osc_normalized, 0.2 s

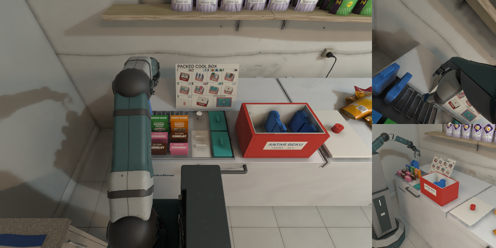R 122 -729 250, 5 0 -100, -1 -100 0, 35, tips 15 12 124, 16 81 125, 7 43 74. Base. Head -90 48. Camera -59 94 865, 0 -67 -74, -100 0 0

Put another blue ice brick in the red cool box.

[0.000, 0.000, 0.000, 0.000, 0.000, 0.000, 0.26, 0.000, 0.000, 0.000, 0.000, 0.000, 0.000, 0.000, 0.000, 0.000, 0.151, 0.000, 0.000, 0.000, 0.000]
